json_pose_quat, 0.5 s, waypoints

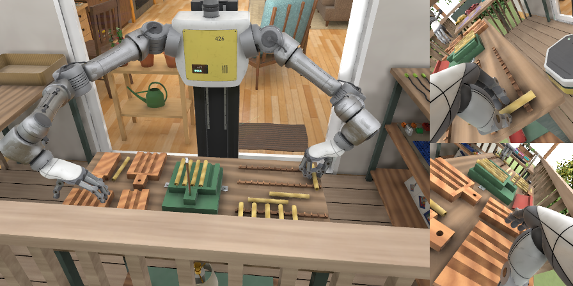R 733 -336 879, 0 4 -100, 1 100 4, 104, tips 7 -26 125, 25 129 124, 7 129 125, -11 130 121. L 546 388 846, 0 0 -100, 3 100 0, 16, tips 16 -34 134, 26 -66 136, 7 -66 135, -11 -44 71. Base. Camera 1417 153 1574, -81 -9 -57, -9 100 -3
{"right": {"position": [0.733, -0.336, 0.879], "rotation": [0.001, -0.007, -1.000, -0.022], "gripper": 0.104, "thumb": [0.007, -0.026, 0.125], "index": [0.025, 0.129, 0.124], "middle": [0.007, 0.129, 0.125], "ring": [-0.011, 0.130, 0.121]}, "left": {"position": [0.546, 0.388, 0.846], "rotation": [0.002, 0.013, 1.000, 0.000], "gripper": 0.016, "thumb": [0.016, -0.034, 0.134], "index": [0.026, -0.066, 0.136], "middle": [0.007, -0.066, 0.135], "ring": [-0.011, -0.044, 0.071]}, "base": [0.000, 0.000, 0.000]}

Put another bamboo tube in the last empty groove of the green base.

{"right": {"thumb": [0.007, -0.027, 0.125], "ring": [-0.011, 0.129, 0.121]}, "left": {"position": [0.546, 0.388, 0.842], "gripper": 0.000, "thumb": [0.016, -0.038, 0.133], "index": [0.025, -0.061, 0.135], "middle": [0.007, -0.062, 0.135]}}
